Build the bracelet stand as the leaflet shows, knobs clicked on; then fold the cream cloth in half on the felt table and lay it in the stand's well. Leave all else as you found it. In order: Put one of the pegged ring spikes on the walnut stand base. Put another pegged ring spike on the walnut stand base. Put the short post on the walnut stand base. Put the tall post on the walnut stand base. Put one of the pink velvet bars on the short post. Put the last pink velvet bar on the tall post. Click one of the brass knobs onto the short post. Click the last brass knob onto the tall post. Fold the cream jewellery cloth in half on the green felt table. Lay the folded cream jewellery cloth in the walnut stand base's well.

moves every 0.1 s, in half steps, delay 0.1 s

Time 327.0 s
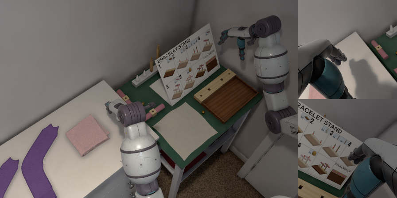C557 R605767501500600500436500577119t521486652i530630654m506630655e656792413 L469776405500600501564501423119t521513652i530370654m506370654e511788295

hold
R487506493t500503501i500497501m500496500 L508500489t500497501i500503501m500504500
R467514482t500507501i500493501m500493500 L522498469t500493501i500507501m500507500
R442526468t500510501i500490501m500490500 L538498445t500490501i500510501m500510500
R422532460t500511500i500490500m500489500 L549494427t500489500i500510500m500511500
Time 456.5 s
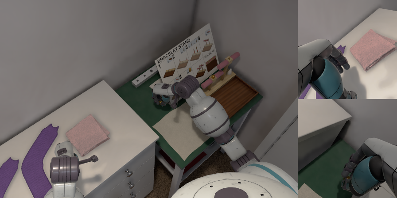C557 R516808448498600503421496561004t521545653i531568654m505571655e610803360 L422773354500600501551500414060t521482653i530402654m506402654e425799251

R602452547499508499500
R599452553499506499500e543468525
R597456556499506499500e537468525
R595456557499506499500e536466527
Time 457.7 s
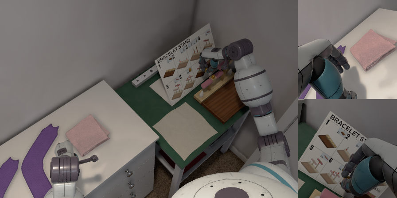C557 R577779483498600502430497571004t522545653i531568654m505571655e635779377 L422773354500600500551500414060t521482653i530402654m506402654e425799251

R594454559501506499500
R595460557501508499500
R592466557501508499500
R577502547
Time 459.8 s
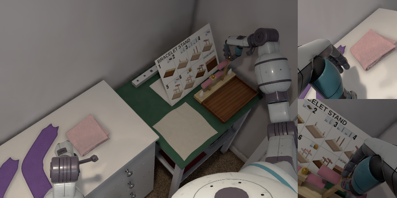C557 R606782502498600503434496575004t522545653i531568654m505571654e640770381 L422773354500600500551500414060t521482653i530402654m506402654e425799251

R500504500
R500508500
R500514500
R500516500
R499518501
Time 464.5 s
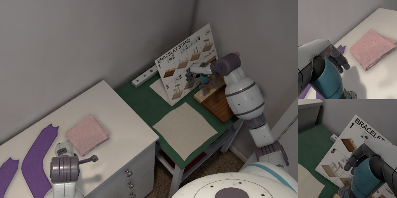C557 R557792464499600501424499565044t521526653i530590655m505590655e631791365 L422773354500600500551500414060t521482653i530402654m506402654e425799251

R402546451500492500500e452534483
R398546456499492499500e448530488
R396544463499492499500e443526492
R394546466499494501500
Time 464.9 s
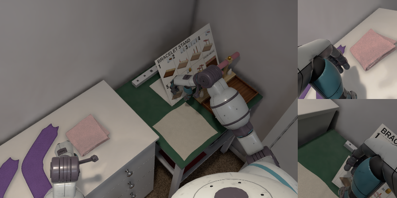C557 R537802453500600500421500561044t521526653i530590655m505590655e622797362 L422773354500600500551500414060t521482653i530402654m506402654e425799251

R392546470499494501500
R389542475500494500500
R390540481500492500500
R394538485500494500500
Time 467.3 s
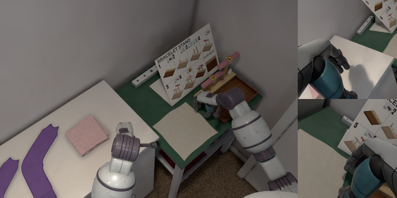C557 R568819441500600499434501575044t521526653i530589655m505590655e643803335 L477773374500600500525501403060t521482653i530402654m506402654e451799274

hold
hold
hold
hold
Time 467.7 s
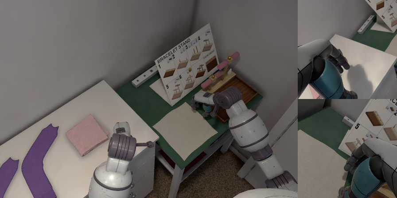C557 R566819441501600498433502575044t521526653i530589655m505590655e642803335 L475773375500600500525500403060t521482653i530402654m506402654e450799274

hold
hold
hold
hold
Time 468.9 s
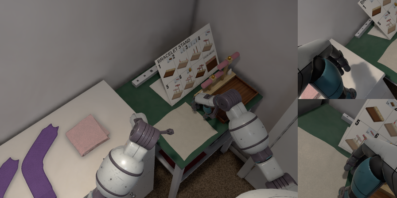C557 R567823441501600498436502577044t521526653i530589655m505590655e642804333 L495776388500600499533499406045t521475653i530410654m506410654e443787291

R501514499 L584568552503490500500t500499500i500501500m500501500e568534536
R500514500 L584570552503492500500t500496500i500503500m500502500e570532535
R500514500 L584572552501492499500t500502501i500497501m500499501e571530533
R500514500 L581574552500490500500m500499500e572528529
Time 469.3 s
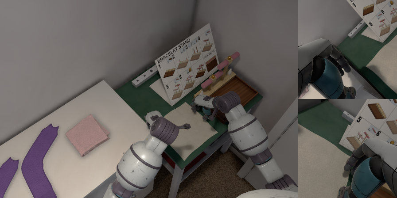C557 R567826441502600499437502577044t521526653i530589655m505590655e642805332 L512790398500600499539499408039t522472653i530413654m506411654e457793298

R501514499 L574582547500490500500t500502500e569526521
R500510500 L567590540501490501500e561526509
R500512500 L554602531e559538488
R499510499 L543606525e552540476
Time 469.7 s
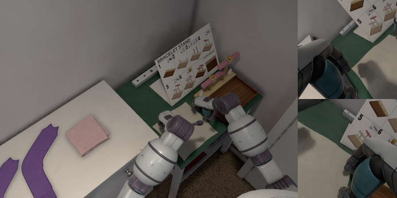C557 R567829441501600499437502577044t521526653i530589655m505590655e642805331 L525808407500600498545498411043t521473653i530410655m506410654e470799301

R500508500 L527602515e532532467
R500506500 L514590508e514522469
R500506500 L506572503e505516472
R499506499 L500552500e503512477
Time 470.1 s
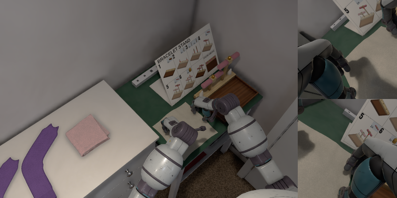C557 R567830441501600499437502577044t521526653i530589655m505590655e642806331 L529824410500600498545499411043t521474653i530410655m506410654e475803298

R500502500 L499528499e500506486
hold
L500502500
hold
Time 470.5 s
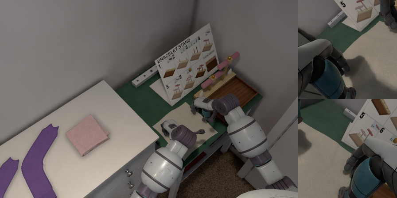C557 R567831441501600499437502577044t521526653i530589655m505590655e642806331 L529829410500600499545499411043t521474653i530410655m506410654e475805295

hold
R500504500 L500502500
R500514500 L500514500
R500528500 L500528500
R500536500 L500536500501498499500
R499534501 L500532500
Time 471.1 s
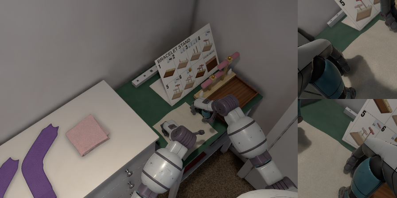C557 R567833441502600499437502577044t521526653i530589655m505590655e642806330 L529832410500600499545499411043t521474653i530410655m506410654e475805294

R500524500 L500526500
L501522499
R500518500i500502500 L500518500
R500516500496500499500m501501500 L500514500
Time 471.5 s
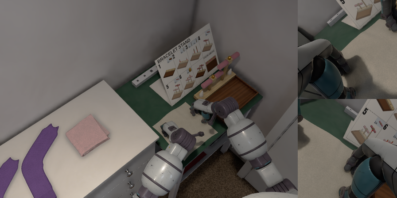C557 R567836441500600500437500577042t521527653i530589655m505590654e642806329 L529834410501600501546501411042t521473653i529410655m506410654e476805292

R500514500 Lt500502501i501500500
R500512500 L500510500
R500510500t501499501 Lm499500501
R499508501i500501501 L500508503
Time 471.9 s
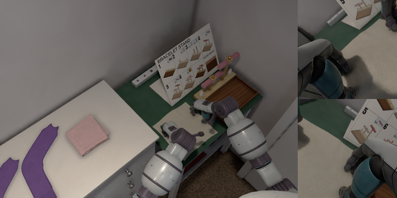C557 R567836441500600499437501578042t521527653i530589654m506590654e642807329 L529834410501600501546500411042t522472653i530410654m506410654e476806292

Lt499503500
Lt500503500
Ri500502501 Lt500503500
Rt501498500
hold
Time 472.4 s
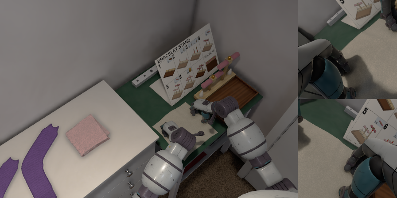C557 R567836441500600499437501577044t522525654i530589655m506590654e642807329 L529834410500600501546500411043t521475653i530411654m505411654e476806293

Ri500503500 Lm500499500
R500510500t500500499m499500500
L500510500
R500510500t500501500
Ri501503501 L500512500i500499501m501499501
R500512500i501502500
Rt500504500i500498500m500498500
Rt500505499i500496500 Lt500500501
Rt500504499i500497500 L500512500t500499500
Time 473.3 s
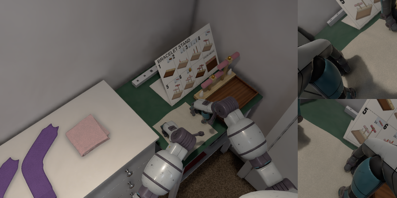C557 R567836441501600499437501578043t522526653i530589654m505590654e642807329 L529834410500600501546501411044t521475653i530411655m506411655e476806293

Li500498500m500498500
R501512499499500499500
Rt500498500
R501512499499500499500i500499500
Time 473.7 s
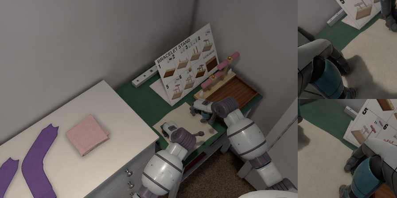C557 R567836441500600500437500578038t522530652i530588654m506589654e642807329 L529834410500600501546500411044t521474653i530410655m506410654e476806293

hold
R501512499499500499500 L500510500t500499500m499499501
Rt500498501
hold
Lt501499500
hold
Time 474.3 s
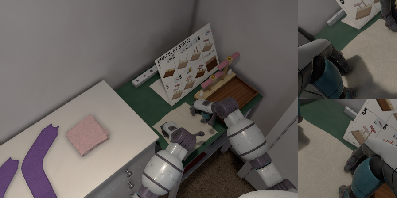C557 R567836441500600500437500578038t522530653i530588654m506588654e642807329 L529834410500600501546501411043t521474653i530410655m506410655e476806293

hold
Rt500502500i500497500m500498500 Lt500496500i500503500m500504500
Rt500507499i500493499m500497499 Lt500495500i500505500m500505500
Rt501513497i500489498m500495499 Lt500495500i500505500m500505500
Rt501515497i500488498m500495499 Lt500495500i500506500m500506500
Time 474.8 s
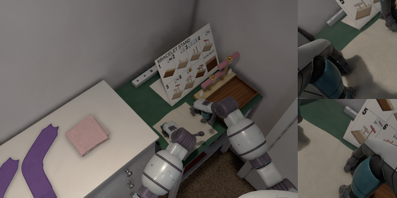C557 R567836441500600500437500578035t522531653i530585654m506586654e642807329 L529834410500600501546501411039t521472653i530411655m506412655e476806293

Rt501514497m500496499 Lt500495500i500502500m500506500
Rt500508499i500494499m500496500 Lt500495500m500506500
Rt500505499i500494499m500496500 Lt500495500m500506500
Ri500494499m500496500 Lt500494499m500506499
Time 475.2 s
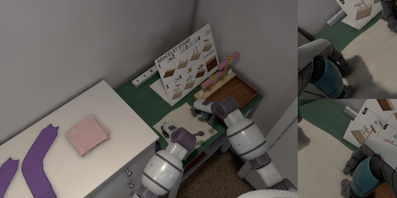C557 R567836441500600500437500578013t523546650i530578653m506581653e642807328 L529834410501600501546500411033t521469654i530412655m506419655e476806293

Rt500504499i500493498m500496499 L499512499t500493499m500506499
Ri500493499m500497500 Lt500493499m500505499
Rt500503500m500497500 Lm500504500
R500502500500500500500i500495499 L500500500500500500500t500497500m500504500
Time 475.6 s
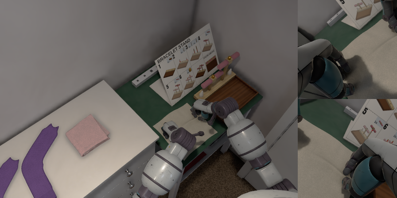C557 R567836441500600500437500578006t523549649i530574652m506577653e642807328 L529834410500600501546501411023t521463653i530412655m506426654e476806293

R500502500t500503500i500494499m500497500 Lt500497500m500504500
Rt500503500i500495499m500497500 Lt500496500m500504500
Rt500503500i500496500 Lt500496500m500504500
Rt500504499i500496499m500497499 L500502500t500496500m500504500
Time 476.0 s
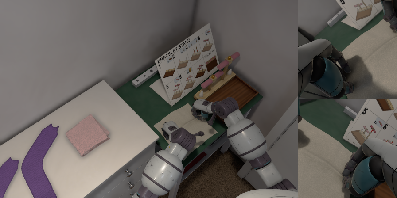C557 R567836441500600500437500578000t523552649i530569652m506574653e642807328 L529834410500600501546501411017t522459653i530413655m506431654e476806292

Rt500504499i500495499m500497500 Lt500496500m500504500
Rt500505499 Lt500496500m500504500
Ri500495499m500498500 Lt500496500m500504500
Rt500505499i500494499m500498500 Lt500496500m500501500
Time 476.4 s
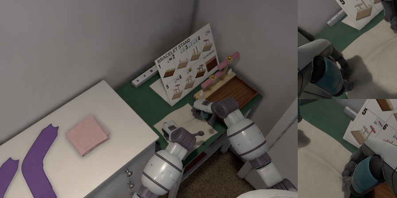C557 R567836441500600500437500578000t523553650i530568653m506570653e642807328 L529834410500600501546501411008t522454653i530413655m506436654e476806293

Rt500505498i500494498m500498499 Lt500496500m500499500
Rt500506498i500493498m500497500 Lt500498500i500502499
Lt500495498i500507499m500501499
Lt499500500i500503500m500499500
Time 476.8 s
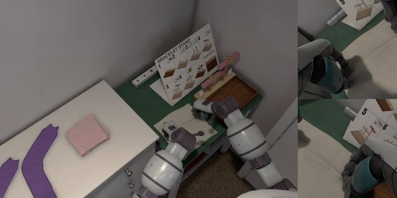C557 R567836441500600500437500578000t522554650i530567653m506567652e642807328 L529834410500600501546501411004t522450653i530415654m506436654e476806293

Rt501507498 Lt499498500i500504500m500501500
Ri499493497m501499499 Li500504500m500503501
Lt500497500i500505500
Lt500496500i500504500
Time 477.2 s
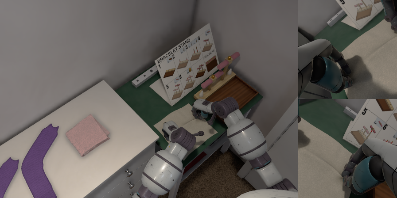C557 R567836441500600500437500578000t522554650i530566653m506567653e642807328 L529834410500600501546501411000t521448653i530420654m506437654e476806293

Rm500499500 Li500504500
L500504500i500505500
Li500505500
Li500505500
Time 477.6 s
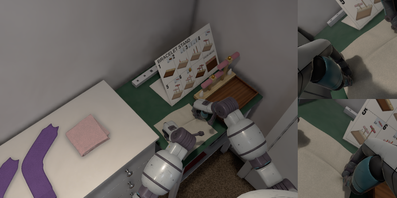C557 R567836441500600500437500578000t521554650i530566653m506566652e642807328 L529834410500600501546501411000t522446654i530426655m505438655e476806292

Li500505500
Li500505500
Li500506500
Li500506499
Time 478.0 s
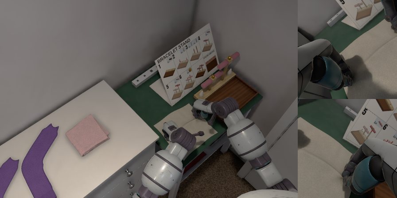C557 R567836441500600500437500578000t521554650i530566653m506566652e642807328 L529834410500600501546501411000t521447654i530431655m506438655e476806293

R500502500 L500502500i500507499
R500494500 L501492501m500502499
R499482499499500499500 L503482500497500500500t501490497i500508497m501504498
R499472499 L504472501t502483494i499511495m501506497
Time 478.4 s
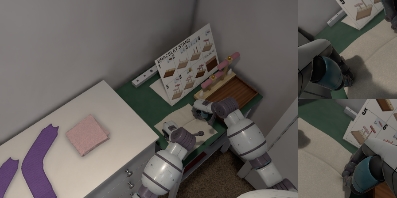C557 R567835441500600500437500578000t521554650i530566653m506566652e642807329 L529833410500600501546501411000t521448654i530434656m505438655e476806293

R499466499499500499500 L504470501t502480493i499512495m501506497
R499468496 L503472500497502500500m500506497
R497472497499498499500t501493503i500503501m499502502 L501476501
R499486499t501496503i500499501m499499502 L500486500
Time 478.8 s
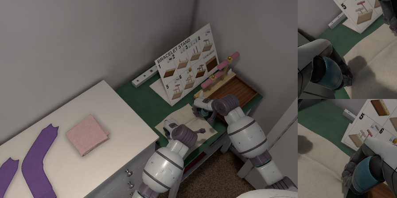C557 R566829440501600499437501578000t521554650i530567653m506566652e642806331 L529828410500600500545500411000t521446654i530434655m506439655e477805295

R500496500499500499500i500499501
Rt500502501i500497501
Rt500503499i500499499 Lt500502500i500502500m501496500
Rt501510497i500494498m501496499 Lt500503500i501501500m500496500
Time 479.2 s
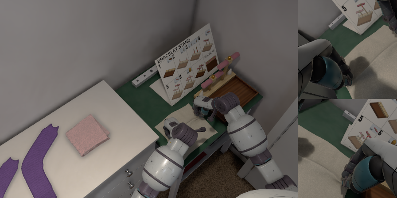C557 R566827440502600499437502577000t521550653i530567655m505565654e642805332 L529826410500600499545499411000t521446654i530434655m505440655e477805296

Rt502516495i500489496m501494498 Lt500503499
R500500500t501508498i500494498m500497499 L500500500
R500498500t500501499i500498499m500501500 L500498500t500499499i500501499
R500496500t500500499 Lt501491498i499506498m501502499
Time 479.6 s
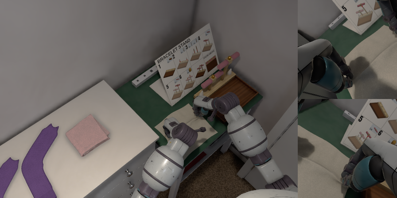C557 R566827440502600499437502577000t521553653i530566655m506562654e642805332 L529826410500600499545499411000t520450653i531434655m505436655e477805296

Rt500501499 L500498500t502483494i499511495m501505497
Lt502488496i499508497m501504498
Rt500503500i500498500 Lt501498499i500502499m500501500
Li500501499m500500501
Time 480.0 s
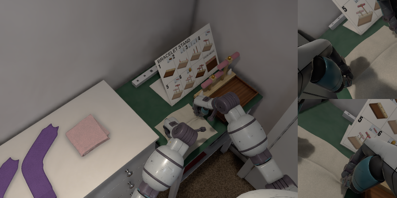C557 R566827440502600499437502577000t521551652i530566654m506564654e642805332 L529825410500600499545499411000t520447652i530435655m506437654e477804296

Lt501499499
Lt501498499m500500499
Rt500502499 Li500502500
hold
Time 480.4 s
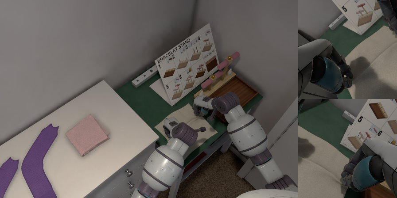C557 R566827440502600499437502577000t521552653i530566655m506564654e642805332 L529825410500600499545499411000t520448652i531434655m506437654e477804296

hold
hold
R503506497t501503499 L501506496
R506512494t501495501i499504500m500507501 L501512493t500506500i500494500m500493501
R508518491t500483501i500514501m500513501 L503518489t500518501i501486501m500486501
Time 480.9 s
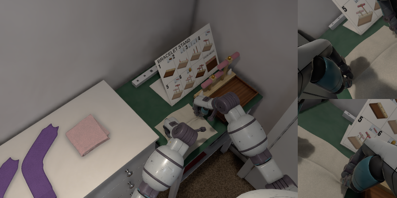C557 R567827440502600499437502577000t521552653i530566655m506564654e642805331 L530826410500600499545499411000t520449652i531434655m506436654e477805295

R511518491501500501500t501481500i500522500m500524501 L504518490503500500500t501523501i501477501m500476501
R510516493t500480500m500519500 L504518490t501520500i499481500
R507512496 L501514493m500488500
R503508497 L500506497
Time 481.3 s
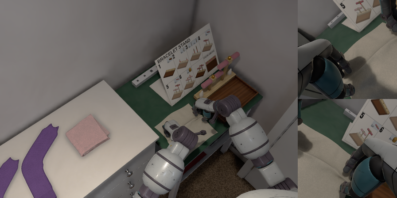C557 R569831438501600499437501578036t522531653i530587655m506587655e644806328 L530830408500600500545500411038t521471653i531412655m506413655e477806293

Rt500498500 Lt500501501
Lt500500501
hold
Li500501500
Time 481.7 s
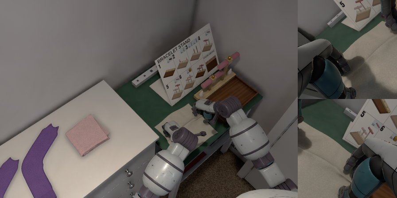C557 R569831438501600499437501578042t521527653i530589655m506589655e644807328 L530830408500600500545500411043t521474654i530410655m506411655e477806292

hold
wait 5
R500510500 L500510500
R500530500 L503530500499500501500
R500538500497502500500 L501538499
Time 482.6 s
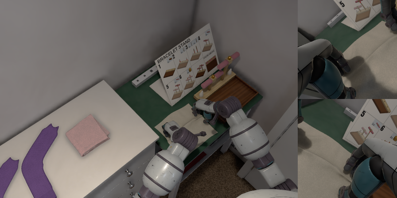C557 R569834438501600499437501578042t521527653i530589655m506589655e644807327 L530832408500600500545500411042t521474654i530411655m506411655e477807292

R499528501 L501528499
R501516501 L500518497i500499500
Ri499502500m500501500 L500514500
R501512501m500502500 L500512500
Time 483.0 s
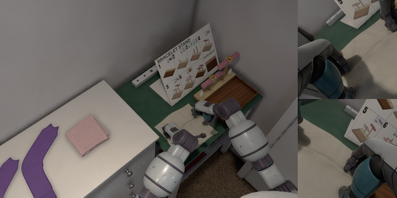C557 R569836438500600499438501578041t521527653i530588654m506588654e644807327 L531834408500600501545501411042t521473653i530411655m506411655e478807291

Ri499502500
R501510501 L500510500
R501508501 L500508500t500501500
Rt501499500i500502501
R501506504m500501501
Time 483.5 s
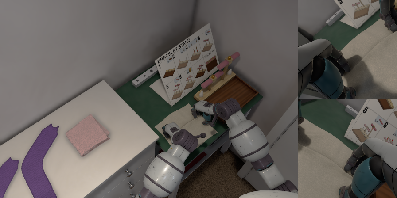C557 R569836438500600498437501578042t521527653i530588654m506589654e644807327 L531834408500600500545500411042t521473653i530411655m506410655e478807291

hold
Lm500501500
Ri500503501
hold
R501508501501500499500
Lt500501500
Ri500504500
hold
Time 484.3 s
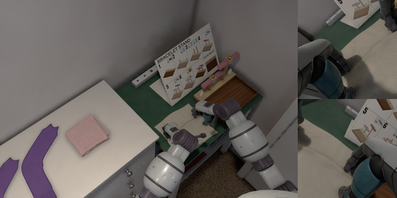C557 R569836438500600500437500578042t522527653i530588655m506589655e644807326 L531834408500600500545500411042t521473653i530411655m506411655e478807291

Ri500504500 L500510500t500501500
Li500499500
Rt499500500
hold
Rm499501500
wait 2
Rt500504500i500498500m500497500 Lt500497500i500503500m500504500
Rt500505500i500496500m501495500 Lt500495500i500504500m500505500
